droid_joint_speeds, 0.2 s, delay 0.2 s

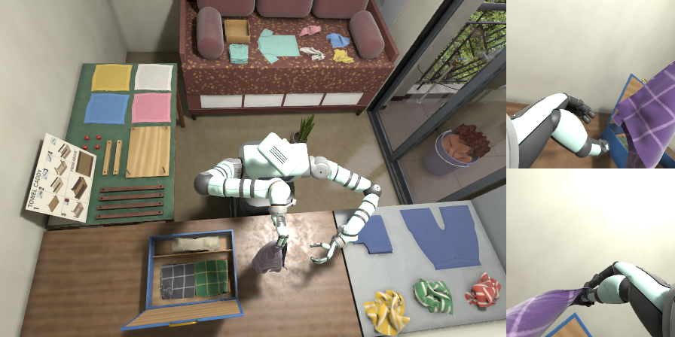R joints 151 61 -83 100 104 -104 97, 523 -87 561, 56 -15 -81, 83 9 56, 0, tips 14 39 105, 20 45 106, 3 37 105. L joints 52 79 -35 117 132 -24 47, 514 128 273, -15 -96 -24, -99 16 0, 41, tips 13 -13 105, 18 -66 105, 3 -66 105. Torso joints 165. Base. Camera 715 -296 1580, -44 13 -89, 10 99 9

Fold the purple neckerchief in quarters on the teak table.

[-0.19, 0.15, 0.21, 0.07, -0.08, 0.36, -0.45, 1.00, 0.000, 0.000, 0.000, 0.000, 0.000, 0.000, 0.000, 0.000, 0.000, 0.04, -0.02, -0.01, -0.01, 0.02, -0.04, 0.03, 0.50, 0.000, 0.000, 0.000, 0.000, 0.000, 0.000, 0.000, 0.000, 0.000, 0.000, 0.000, 0.000, 0.00]
